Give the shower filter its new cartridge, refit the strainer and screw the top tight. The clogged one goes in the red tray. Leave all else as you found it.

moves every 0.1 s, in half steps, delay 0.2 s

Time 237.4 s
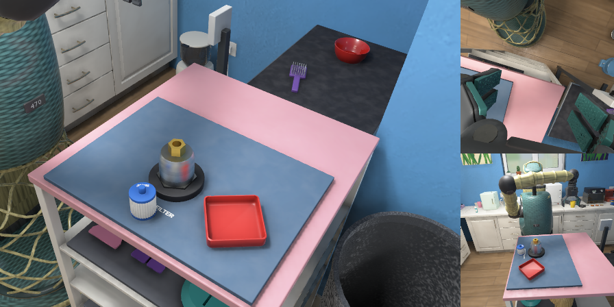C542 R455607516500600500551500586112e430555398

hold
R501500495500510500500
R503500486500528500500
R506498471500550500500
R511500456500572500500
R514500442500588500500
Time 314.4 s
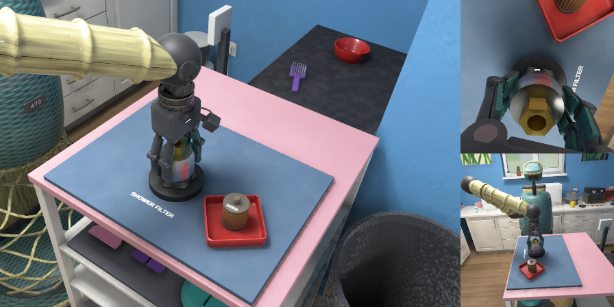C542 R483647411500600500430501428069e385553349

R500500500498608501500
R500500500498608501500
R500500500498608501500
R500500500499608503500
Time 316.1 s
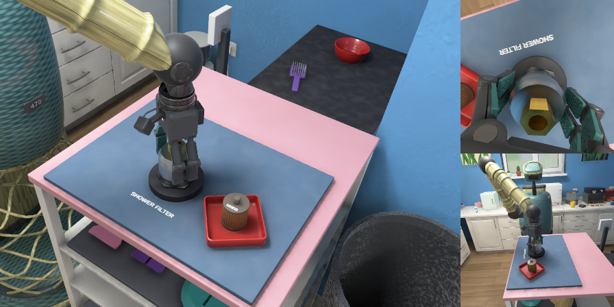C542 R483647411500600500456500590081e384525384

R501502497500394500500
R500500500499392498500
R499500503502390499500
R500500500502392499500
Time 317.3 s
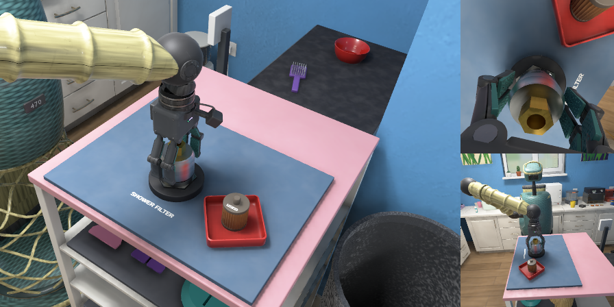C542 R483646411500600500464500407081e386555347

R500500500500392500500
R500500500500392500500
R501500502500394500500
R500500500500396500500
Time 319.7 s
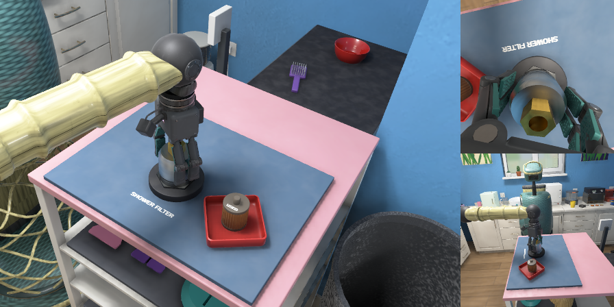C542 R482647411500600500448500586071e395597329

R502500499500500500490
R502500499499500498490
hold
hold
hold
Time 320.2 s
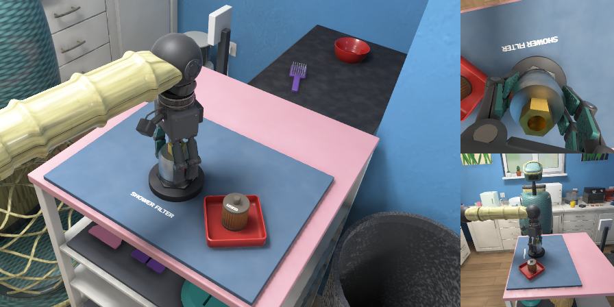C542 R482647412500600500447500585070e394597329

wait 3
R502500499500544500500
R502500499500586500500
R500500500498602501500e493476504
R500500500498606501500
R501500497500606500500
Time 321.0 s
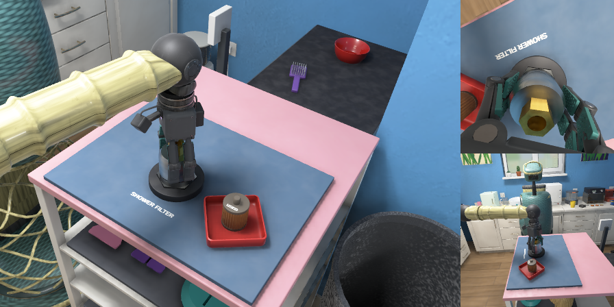C542 R482647412500600501476500597070e394594329

R501500497500606500500
R501500497498606501500
R501500497498606501500e495470510
R501500497500606500500
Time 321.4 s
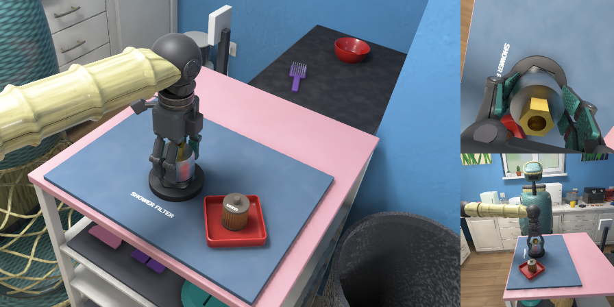C542 R483647412500600501553499584070e392588331

R501500497500606500500
R501500497498606501500
R499500498498606501500
R499500498498606501500
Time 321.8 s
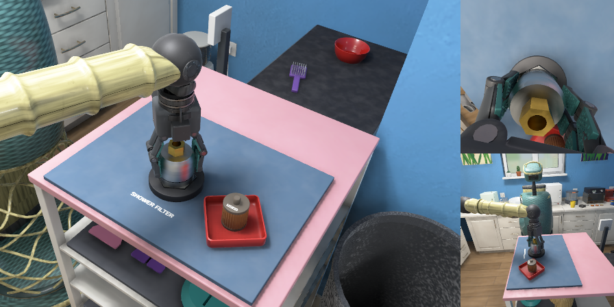C542 R483647412500600501598499520070e391582333

R499500498499606503500e495466515
R499500498499608503500
R499500498501606502500
R499500498501606502500
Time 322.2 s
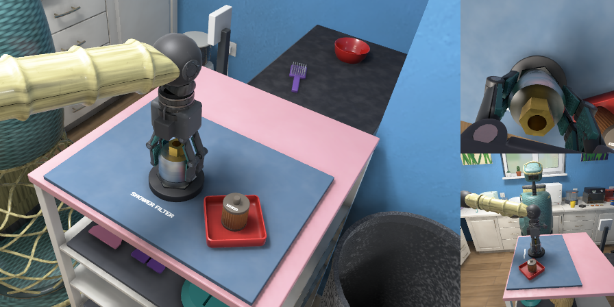C542 R483647412501600500583499444070e389573336

R497500499501606502500
R497500499499606503500
R497500499499606503500
R498500501501606502500
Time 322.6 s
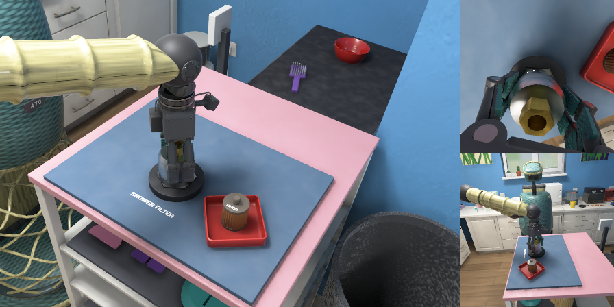C542 R483647411501600500517500401070e387564341

R498500501500606500500
R498500501500606500500e493456535
R498500501500604500500
R498500501500604500500
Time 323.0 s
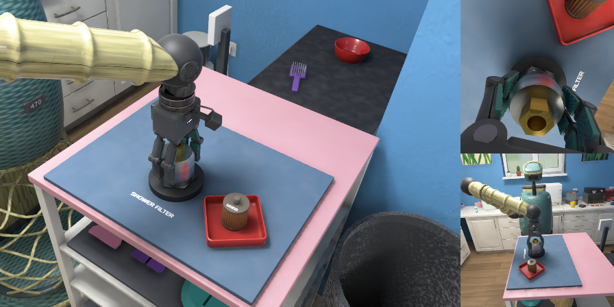C542 R483647411500600500440500420070e386554349

R498500501500606500500
R500500500500606500500
R500500500498604501500
R500500500498590501500
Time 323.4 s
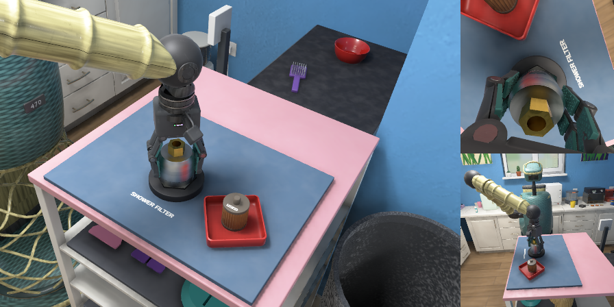C542 R483647411500600500401500488070e385543358

R500500500498578501500
R500500500498562501500
R500500500498548501500
R500500500498536501500
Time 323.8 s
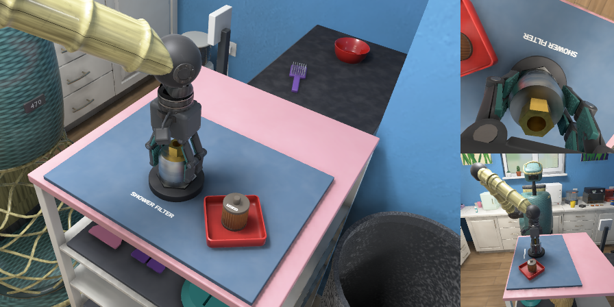C542 R482647411501600501416500555070e384533370

R500500500500528500500
R500500500500524500500
R500500500500522500500
R500500500500518500500
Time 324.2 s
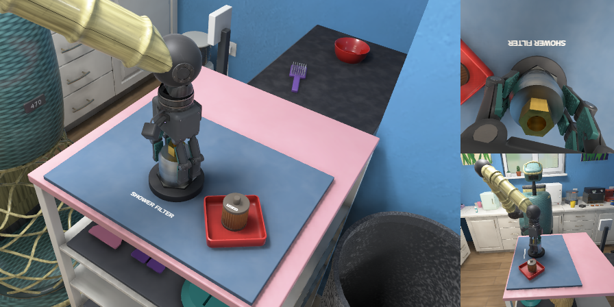C542 R482647411500600500435500576070e384529377

R500500500500496500500
hold
hold
hold
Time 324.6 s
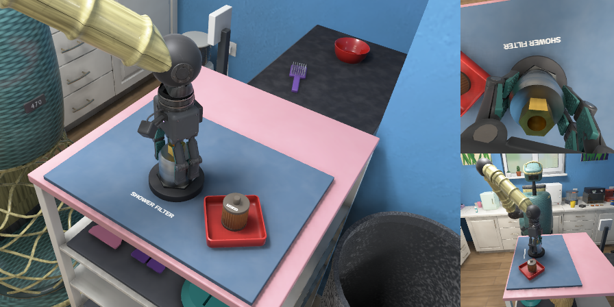C542 R482647411500600500441500581070e384528378

R500500500
R500500500498500501520
hold
R500494500498500501540
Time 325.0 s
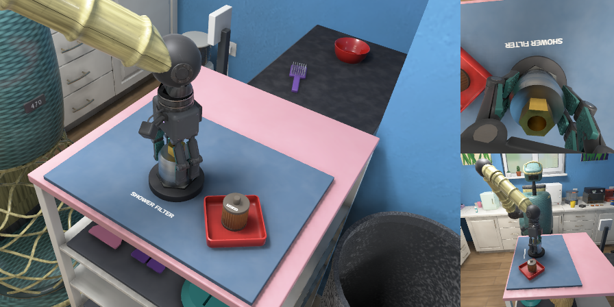C542 R482647411501600500440500580069e384528378

R500478500500500500540
R500452500500500500540
R498422501500500500533
R499404503
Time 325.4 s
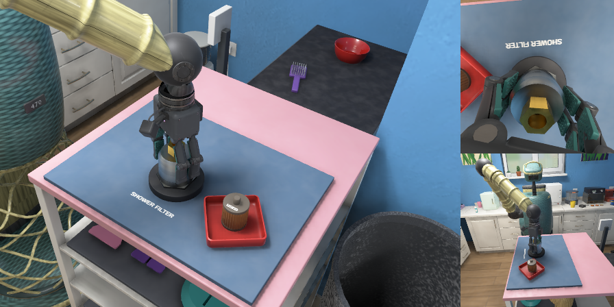C542 R483645411500600500440500580079e383528378

R501398502
R500410500
R502434499
R501460502
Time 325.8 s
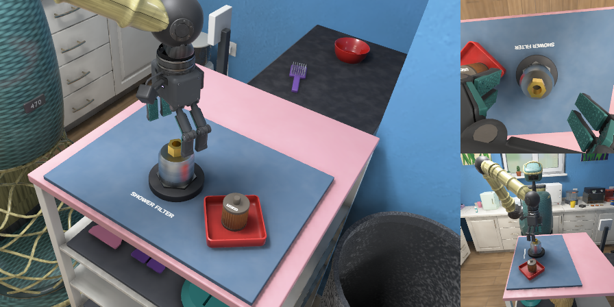C542 R482626411500600500440500580112e375524379

R501484502
hold
hold
hold
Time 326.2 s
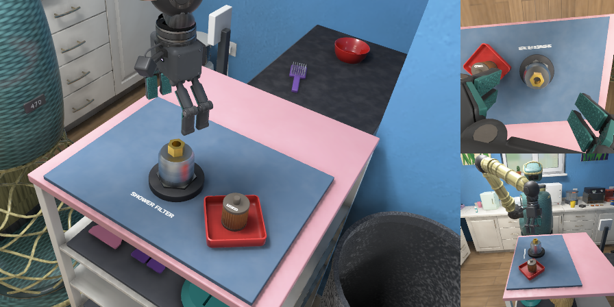C542 R482616411500600500440500580112e372522381

hold
hold
hold
hold
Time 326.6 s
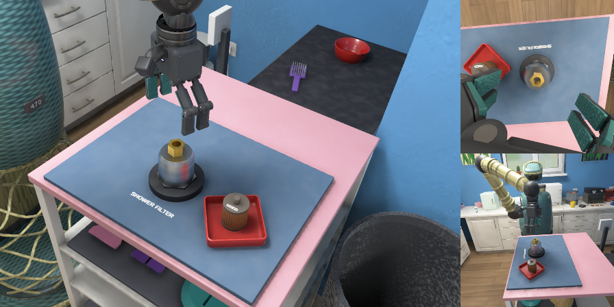C542 R482616411500600500440500580112e372522381

hold
hold
hold
hold
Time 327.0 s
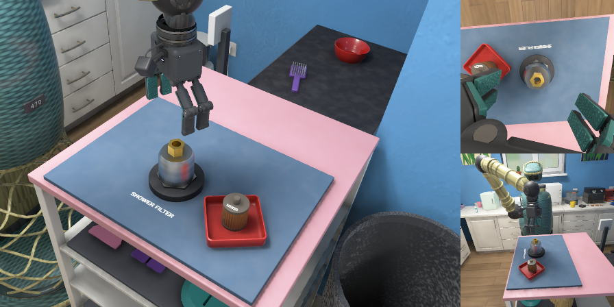C542 R482616411500600500440500580112e372522381

done
